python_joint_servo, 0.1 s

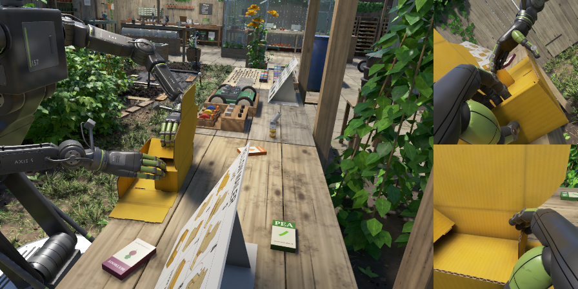R joints 2 42 -30 108 30 -20 53, 465 -136 58, 27 67 -69, 95 -8 29, 96, tips 15 -19 119, 21 113 119, 5 114 120, -13 115 117, -28 111 98. L joints 75 35 -117 68 5 51 57, 480 75 59, 0 -54 -84, 1 84 -54, 30, tips 15 -28 123, 21 -72 125, 4 -74 125, -12 -71 122, -27 -71 110. Torso joints 444. Base. Camera 763 -1017 514, -8 93 -37, 99 11 5
right.servo_j([0.041, 0.729, -0.516, 1.892, 0.523, -0.345, 0.925])
right.gripper.move(0.096)
right.move_thumb(0.015, -0.019, 0.119)
right.move_index(0.021, 0.113, 0.119)
right.move_middle(0.005, 0.114, 0.120)
right.move_ring(-0.013, 0.115, 0.117)
right.move_little(-0.028, 0.111, 0.098)
left.servo_j([1.310, 0.611, -2.044, 1.187, 0.094, 0.882, 0.999])
left.gripper.move(0.030)
left.move_thumb(0.015, -0.028, 0.123)
left.move_index(0.021, -0.072, 0.125)
left.move_middle(0.004, -0.074, 0.125)
left.move_ring(-0.012, -0.071, 0.122)
left.move_little(-0.027, -0.071, 0.110)
torso.move(0.444)
base.move(0.000, 0.000, 0.000)

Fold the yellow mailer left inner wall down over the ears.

right.servo_j([0.068, 0.742, -0.559, 1.867, 0.573, -0.362, 0.931])
right.move_thumb(0.015, -0.019, 0.118)
right.move_middle(-0.012, 0.104, 0.121)
right.move_ring(-0.005, 0.101, 0.121)
right.move_little(-0.028, 0.112, 0.097)
left.servo_j([1.396, 0.575, -2.140, 1.245, 0.026, 0.760, 1.102])
left.gripper.move(0.027)
left.move_thumb(0.015, -0.029, 0.123)
left.move_index(0.021, -0.068, 0.125)
left.move_middle(0.005, -0.072, 0.125)
left.move_ring(-0.012, -0.070, 0.122)
